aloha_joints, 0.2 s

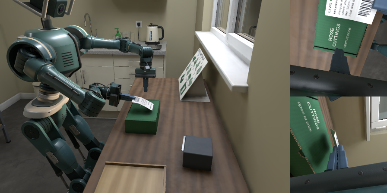R joints 61 14 -111 117 -23 -110 14, 427 -13 143, 98 -2 -18, 18 0 98, 0. L joints 78 33 -81 94 84 -87 -30, 480 101 149, 0 -13 -99, -100 2 0, 0. Torso joints 420. Base. Camera 619 -1022 618, -12 90 -41, 99 12 -2
[1.363, 0.569, -1.414, 1.645, 1.466, -1.515, -0.531, 0.00, 1.071, 0.250, -1.937, 2.042, -0.404, -1.921, 0.245, 0.00, 0.420, 0.000, 0.000, 0.000]

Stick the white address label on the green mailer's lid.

[1.374, 0.489, -1.429, 1.577, 1.450, -1.532, -0.516, 0.00, 1.056, 0.253, -1.949, 2.012, -0.418, -1.897, 0.266, 0.00, 0.420, 0.000, 0.000, 0.000]
